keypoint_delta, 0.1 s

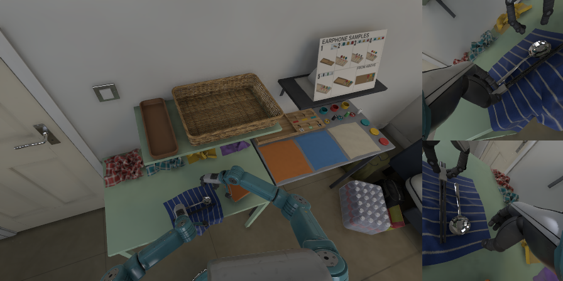R 53 1049 445, -4 100 1, -93 -4 35, 36, tips 15 22 124, 21 72 126, 4 72 126. L -77 1059 289, 0 100 2, 44 1 -90, 12, tips 15 -34 124, 21 -60 125, 3 -61 125. Base. Camera 1095, 5 81 58, 100 -6 0

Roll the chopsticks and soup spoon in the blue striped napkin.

R504500506506500502495500497t501498500i500501500m500502500 L508501505493500511503500489t501485495i499512495m500505498
